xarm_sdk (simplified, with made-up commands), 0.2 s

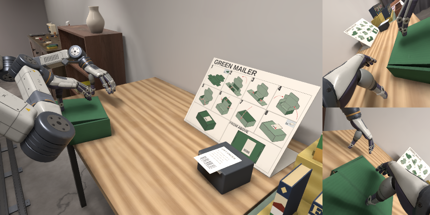R 450 -50 919, 21 -1 -98, 98 -1 21, 92, tips 15 -9 124, 21 98 125, 4 98 125, -13 99 122, -27 97 106. L 614 65 885, 3 -24 -97, -41 88 -23, 96, tips 15 10 123, 22 -103 125, 4 -104 126, -13 -104 122, -28 -103 103. Base. Camera 209 -900 1293, 56 70 -44, 78 -63 0
right.set_servo_cartesian([450.0, -49.6, 919.4, 167.9, 0.2, 89.3])
right.set_gripper_position(814)
right.move_thumb(14.6, -8.5, 123.7)
right.move_index(21.4, 98.4, 125.3)
right.move_middle(3.7, 98.5, 125.2)
right.move_ring(-12.6, 98.9, 122.0)
right.move_little(-27.1, 97.1, 106.0)
left.set_servo_cartesian([613.7, 65.3, 884.5, -166.5, -4.4, -156.0])
left.set_gripper_position(850)
left.move_thumb(14.9, 10.1, 123.4)
left.move_index(21.5, -103.0, 125.2)
left.move_middle(4.0, -104.1, 125.6)
left.move_ring(-12.9, -104.2, 121.9)
left.move_little(-27.9, -102.7, 103.0)
base.move(0.0, 0.0, 0.0)

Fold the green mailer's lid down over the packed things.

right.set_servo_cartesian([450.5, -49.6, 919.1, 167.8, 0.2, 89.4])
right.set_gripper_position(781)
right.move_thumb(13.7, -5.0, 124.4)
right.move_index(21.3, 97.7, 125.3)
right.move_middle(3.7, 98.7, 125.2)
right.move_ring(-12.6, 99.2, 122.0)
right.move_little(-28.1, 99.1, 105.0)
left.set_servo_cartesian([608.6, 38.5, 862.6, -170.1, -1.5, -159.5])
left.move_thumb(14.8, 10.2, 124.3)
left.move_index(21.5, -103.7, 125.3)
left.move_middle(4.0, -104.3, 125.6)
left.move_ring(-12.8, -103.5, 121.9)
left.move_little(-27.9, -103.2, 103.6)
